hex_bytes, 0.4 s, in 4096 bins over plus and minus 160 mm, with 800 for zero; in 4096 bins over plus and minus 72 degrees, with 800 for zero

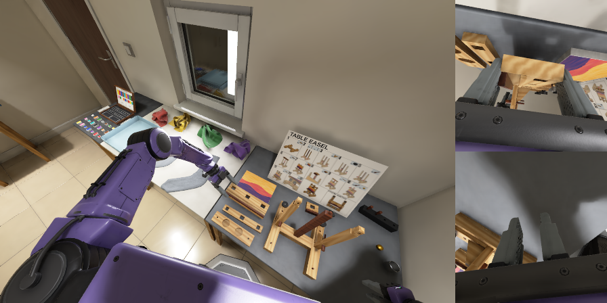R 488 700 -29, -3 94 34, 10 34 -94, 26. L 13 734 361, 63 66 -42, 56 -1 83, 72. Base. Camera 788, 0 77 64, 100 0 0

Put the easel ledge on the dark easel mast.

800800800800800800B8A3A67F94F37FD7FE7FB5837FE8007FF
